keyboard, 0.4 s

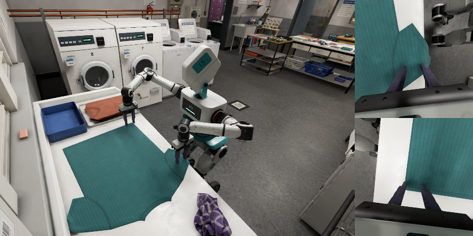R -308 850 1133, 0 100 0, -76 0 -65, 49. L 72 848 784, 0 100 0, 76 0 65, 50. Base. Camera 1731, 3 57 82, 100 -6 0

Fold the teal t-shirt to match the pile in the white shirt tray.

R> f3 L> f2
